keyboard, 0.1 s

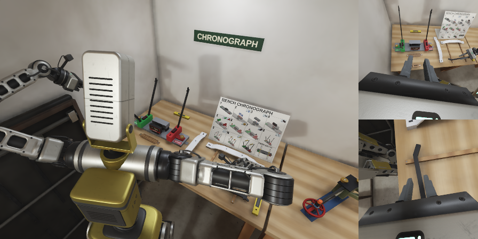R 178 825 563, -51 82 28, 49 0 87, 28. L -408 393 759, 57 64 51, 66 2 -75, 28. Base. Camera 886, -1 61 79, 100 1 0

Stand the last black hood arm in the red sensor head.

R> a5 f9 w3
